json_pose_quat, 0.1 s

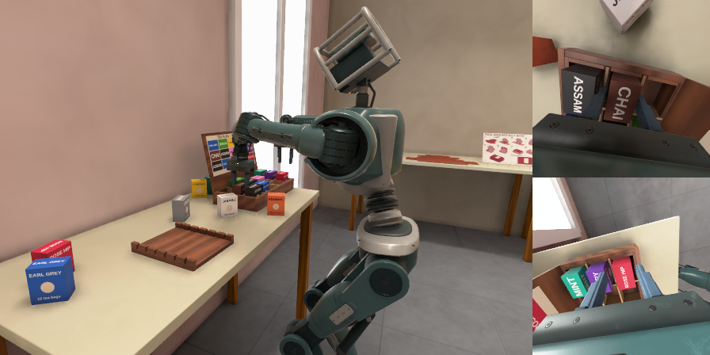R 448 -459 152, 0 -1 -100, -100 2 0, 51. L 515 -103 82, 0 0 -100, 100 -2 0, 50. Base. Camera -94 975 405, 40 -89 -22, -91 -42 2
{"right": {"position": [0.448, -0.459, 0.152], "rotation": [0.003, 0.702, -0.713, 0.003], "gripper": 0.051}, "left": {"position": [0.515, -0.103, 0.082], "rotation": [0.001, -0.713, -0.701, -0.001], "gripper": 0.050}, "base": [0.000, 0.000, 0.000]}

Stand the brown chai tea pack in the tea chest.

{"left": {"position": [0.515, -0.103, 0.083]}}
